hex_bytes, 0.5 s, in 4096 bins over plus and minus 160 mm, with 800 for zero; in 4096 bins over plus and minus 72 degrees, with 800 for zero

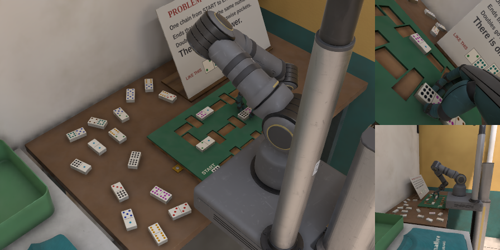R 182 988 1057, 0 100 0, -70 0 71, 22, tips 13 23 104, 17 57 105, 3 58 105. Base. Camera 1017, 0 70 71, 100 0 0

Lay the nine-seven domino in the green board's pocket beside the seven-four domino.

7FE8047EC8008007F2A897FD7078417FD8AF82A7FE859811800800800
